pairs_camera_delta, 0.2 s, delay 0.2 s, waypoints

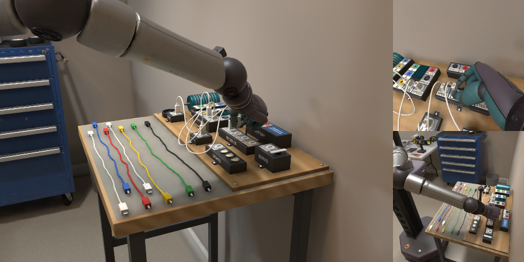R 110 -21 951, -26 54 80, 92 -11 37, 2, tips 16 36 124, 16 61 125, 6 45 62, -10 43 56, -22 42 51. Base. Camera 1190, -2 -94 -34

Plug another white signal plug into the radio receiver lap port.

position x=+0 y=+11 z=+4 rotation rx=-0.7 ry=-0.6 rz=+1.7 grip=-2 thumb thumb_x=+0 thumb_y=+8 thumb_z=-2 index index_x=+1 index_y=-8 index_z=-3 middle middle_x=+0 middle_y=+0 middle_z=+0 ring ring_x=+0 ring_y=+0 ring_z=+0 little little_x=+1 little_y=-1 little_z=+1 | base forward=+0 left=+0 turn_left=+0.0
